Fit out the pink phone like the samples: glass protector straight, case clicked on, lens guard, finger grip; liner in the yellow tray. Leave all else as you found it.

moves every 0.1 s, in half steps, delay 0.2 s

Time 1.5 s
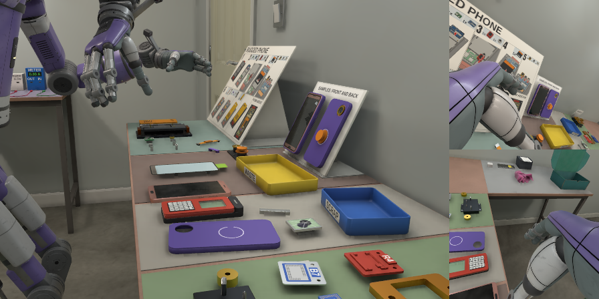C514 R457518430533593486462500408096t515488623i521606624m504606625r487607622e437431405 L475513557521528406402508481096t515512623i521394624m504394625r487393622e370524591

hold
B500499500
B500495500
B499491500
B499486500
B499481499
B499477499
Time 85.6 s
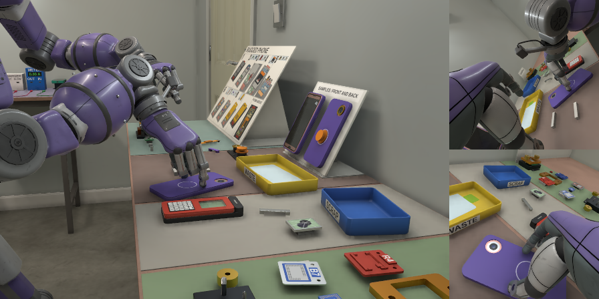C514 R484559438522596517560500420030t516514624i516576625m506543573r490541564e422532387 L470534491540587471453547575045t515494621i515411623m506456574r490460566e374503550

R500474500t499505500 L561532520511476522500t501491494i501510491
R500460497497496500500t500506500i500500499 L561534520511474522500t500496498i501508497
R505454491493486501500i500496499e513496494 L564534520509474524500t500495499i500504499
R510460481490476503500t500499500i500499500e505498488 L561534520508476522500t499500499i500501499
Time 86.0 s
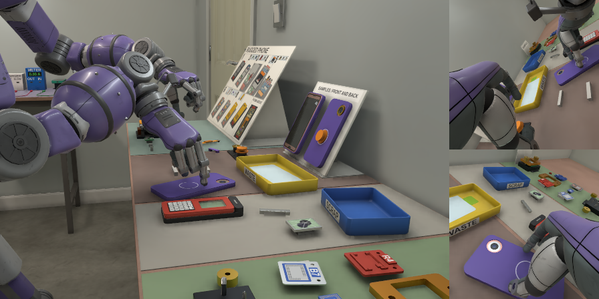C514 R484554438522596516561500421028t515518624i515579626m506544574r490540566e423532387 L484542496527595484432531566024t517480607i516427608m506456574r490460566e387506547

R514474476488468505500t500501500i500495500e495500481 L557532518509478521500t500501500i500501500
R514486473487464503500i500499500e497496469 L551528517510480518500t500498500
R514492470484464503500t501508499i501494499m500500499r500501499 L546526514508482516500t500499500i500503500
R515494472485464504500t500501500i500498500m500500501r500500501 L539524512507484515500i500501500
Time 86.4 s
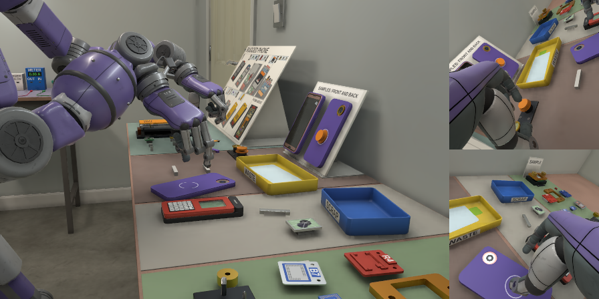C514 R486548433516598512577495436025t515519625i515575625m506544574r490540566e424531383 L496549501514599493418515555022t516480607i517429608m506456574r490460566e400508541

R517494473485464504500t500504499i500495500m500500499r500501500 L533520511506486513500t501499500i500499500
R514494473485464504500t500497500i500500501m500500501r500500501 L529516510503488510500i500499500
R514494473485466504500t500498500 L521512506502492506500
R514494473485464504500 L512508505504494505500
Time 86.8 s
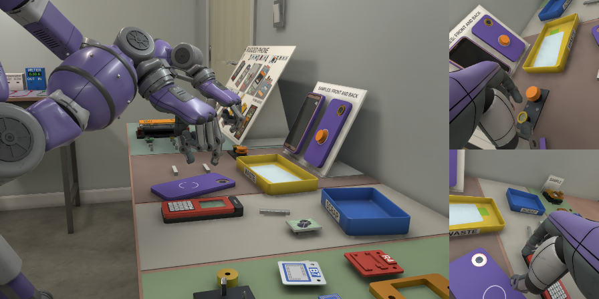C514 R489547427511599505591491459019t515523624i515572625m506544574r490541566e427528373 L503553504504600497412505547020t517478607i517429608m506456574r490460566e409508536

R514494473485464504500 L507504502
R514494473487464503500e516468445
R514494473487464503500
R514494473485464504500
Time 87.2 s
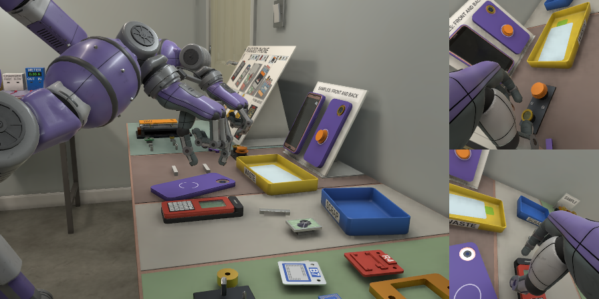C514 R492545422509600498598491481022t515521624i515573626m506544575r490540566e430522362 L504554504502600499411502545019t517477607i517429608m506456574r490460566e411508534

R514494473485464504500
R514494473485464504500
R512496474487466503500
R512496474487468503500
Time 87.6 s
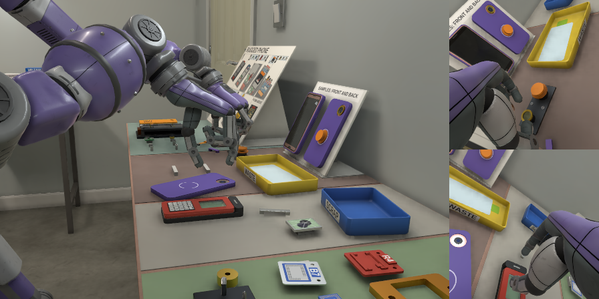C514 R495544416508599489599493508022t515521624i515573626m506544575r490540566e433515352 L504554504502600499411503545019t517477607i517429608m506456574r490460566e411508535

R510496478490472503500
R510494481490474503500
R507496484491480502500
R505498488494484502500
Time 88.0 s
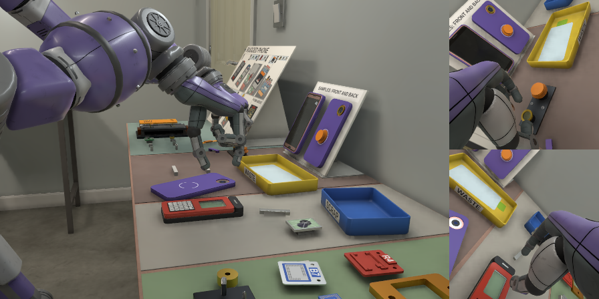C514 R497543411509598482595497531022t515521624i515573626m506544575r490540566e435508345 L504554504502600499411503545019t517477607i517429608m506456574r490460566e411508535

R504500489496488501500
R504498492496490501500
hold
hold
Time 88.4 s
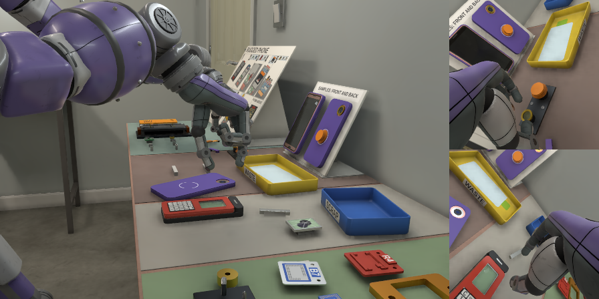C514 R498542408510597478591500542022t515521624i515573626m506544575r490540566e435505342 L504554504502600499411503545019t517477607i517429608m506456574r490460566e411508535

hold
L508510504
L517520504
L521528506
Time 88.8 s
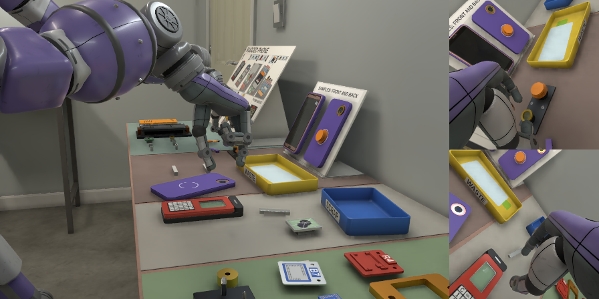C514 R499542407510597478590500543022t515521624i515573626m506544575r490540566e435505342 L505555504502600499411503545019t517477607i517429608m506456574r490460566e411508534

L519528505
L513524503
L506518501
L501512502
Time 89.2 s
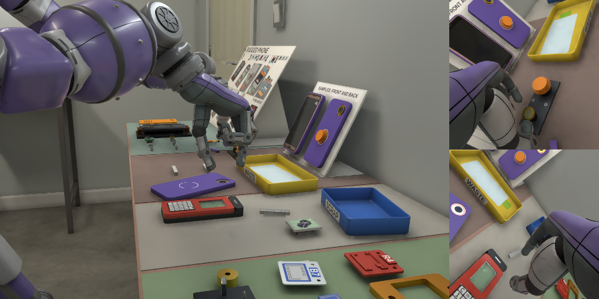C514 R499542407510597478590500543022t515521624i515573626m506544575r490540566e435505342 L509560505502600499411503545019t517477607i517429608m506456574r490460566e414508531

hold
hold
Lt500497500i500503500
Lt500498500i500502500
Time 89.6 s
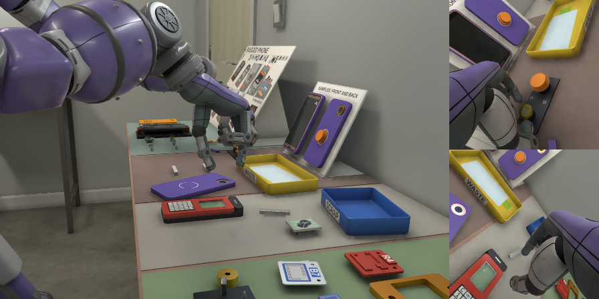C514 R499542407510597478590500543022t515521624i515573626m506544575r490540566e435505342 L509562506502600499411503545017t517475607i517431608m506456574r490460566e414509530

Lt500496499i501504499m500500497r500500497
Lt500499500i500501500m500501500r500501500
Lt500499499i500502499r500501500
Lt500501500i500501500m500500502r500500502
Lt499500500r500499500
Lt500497500i500503500m500500498r500499498
Lt500496501i500504501m500499500r500500501
Lt501491501i501506501m500500501r500500501
Lt500491500
Lt500501500i501505500
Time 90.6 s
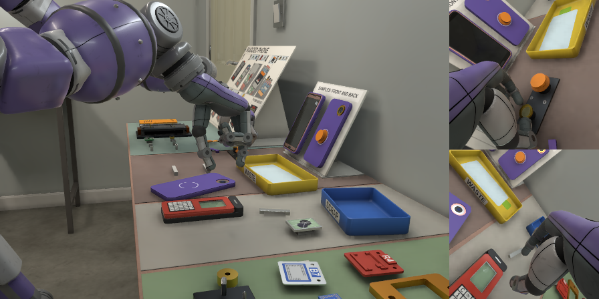C514 R499542407510597478590500543022t515521624i515573626m506544575r490540566e435505342 L509562506502600499411503545010t517471606i518436608m506457573r490460565e414509530

Lt500502498i500502498
Lt500500497i500504497m500500498r500500498
Lm500500497r500500497
Lt501497499i501504499m500500497
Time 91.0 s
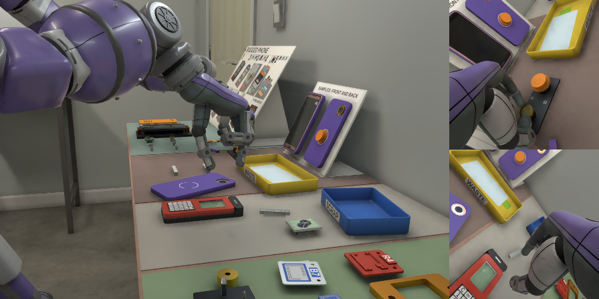C514 R499542407510597478590500543022t515521624i515573626m506544575r490540566e435505342 L509562506502600499411503545008t517471606i518439607m506457574r490459566e414509530

Lm500500497r500500497
Lm500500497r500500497
Lm500500497
Lt499498498m500500497r500500497
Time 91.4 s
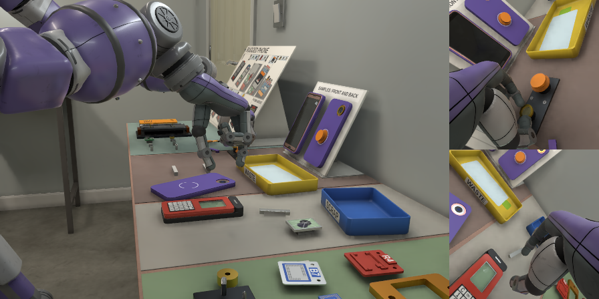C514 R498542407510597478590500543022t515521624i515573626m506544575r490540566e435505342 L509562506502600499411503545007t518470607i518438608m506457570r490459562e414509530

hold
L500500500m500500497r500499498
L500496500
L500490500
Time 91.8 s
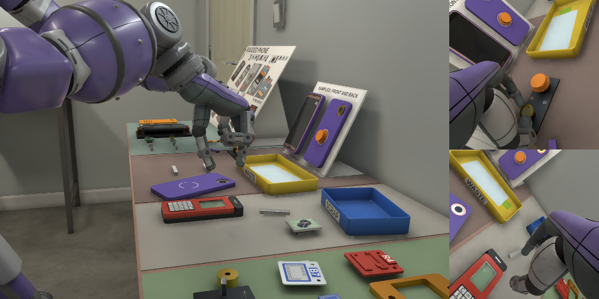C514 R499542407510597478590500543022t515521624i515573626m506544575r490540566e435505342 L509562506502600499411503545007t518470607i518438608m506457567r490459559e414509531

L499476498m500499499r500499499
L498466491
L495468463
L489480431
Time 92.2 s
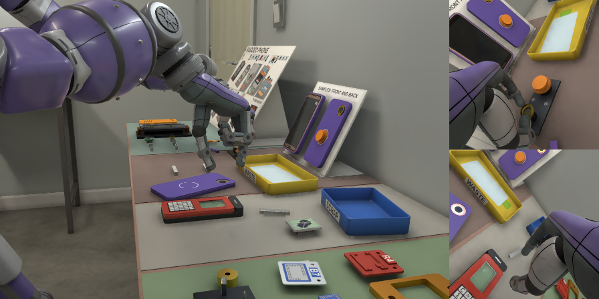C514 R499542408510597478590500543022t515521624i515573626m506544575r490540566e435505342 L508557505503600499411503545007t517469606i518438608m506456565r490458558e414508532

R500502500 L483492405
L482498398
L483498392
L481500393
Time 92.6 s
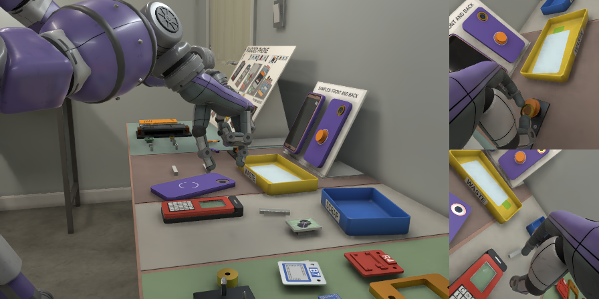C514 R499542408510597478590500543022t515521624i515573626m506544575r490540566e435505342 L506555490502600499411503545007t517469606i518438608m506456565r490458557e415511527

L481500393t500499499i501505497
L482500395
L482500395
L485500403
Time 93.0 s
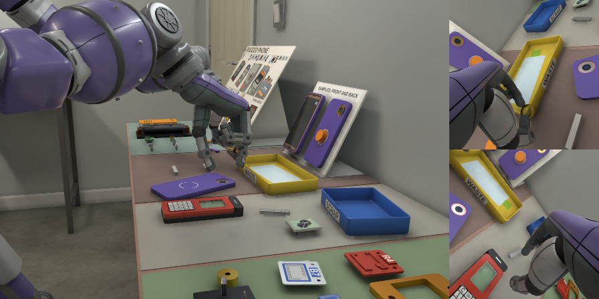C514 R498542408510597478590500543022t515521624i515573626m506544575r490540566e435505342 L503555468502600499411503545007t517469606i518438608m506456565r490458557e417516517

L485500413
L487506428e511506460
L492520450
L495532473
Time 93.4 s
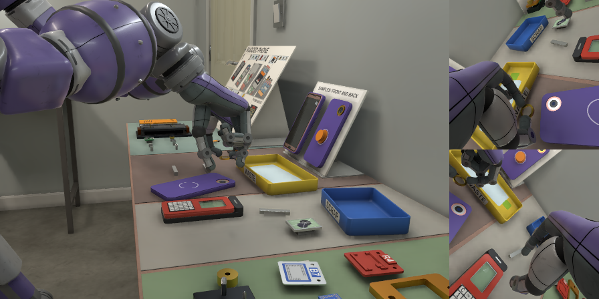C514 R499542408510597478590500543022t515521624i515573626m506544575r490540566e435505342 L499555448502600499411503545008t517470606i518439608m506456565r490458557e420518506

L497534490
L499528498
L500516500
hold
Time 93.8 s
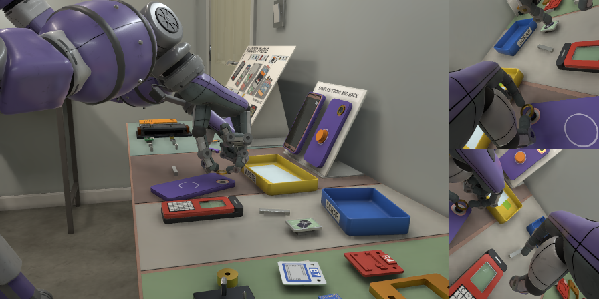C514 R499542408510597478590500543022t515521624i515573626m506544575r490540566e435505342 L499561443502600499411502545008t517470606i518439608m506456565r490458557e419520503

hold
hold
L501502502
L503506503
L504508502
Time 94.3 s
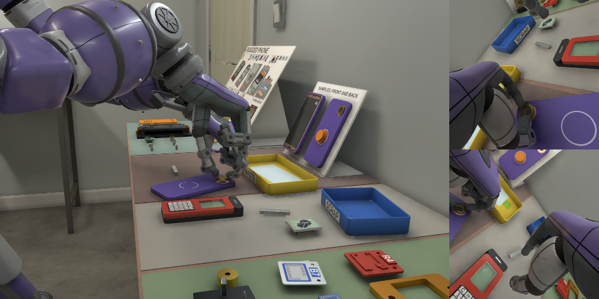C514 R499542408510597478590500543022t515521624i515573626m506544575r490540566e435505342 L499562443502600499411503545008t517470606i518439608m506456565r490458557e419520503

L501508502
L500504500499500498500
hold
hold
